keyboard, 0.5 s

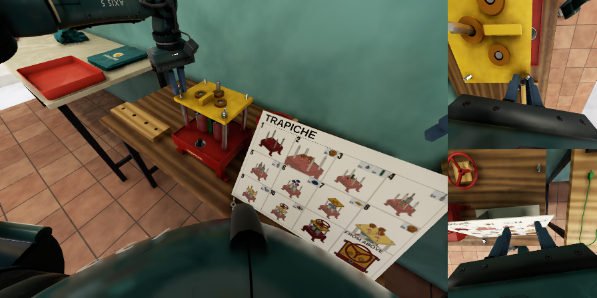R 374 182 187, 11 97 23, 90 0 -44, 50. L -139 257 485, 1 100 2, -78 2 -62, 16. Base. Head 6 48. Camera 533, 0 74 67, 100 0 0

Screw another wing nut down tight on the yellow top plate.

L> f4 q28 x16
